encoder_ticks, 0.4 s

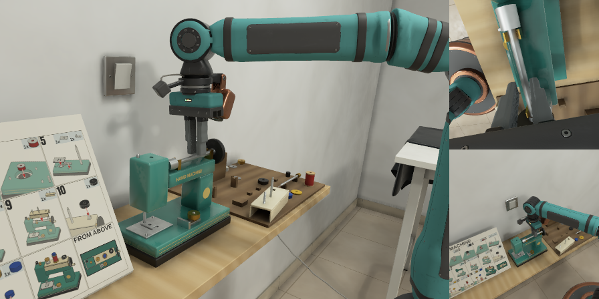R joints -30 -4 99 2 90 115, 521 278 187, -9 -1 -100, 99 10 -9, 16. Base. Camera -19 846 405, 61 -75 -27, -76 -65 7
1703,2002,3177,2070,3067,3353,16,0,0,2048

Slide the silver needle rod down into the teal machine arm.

1727,1948,3186,2090,3099,3329,26,0,0,2048
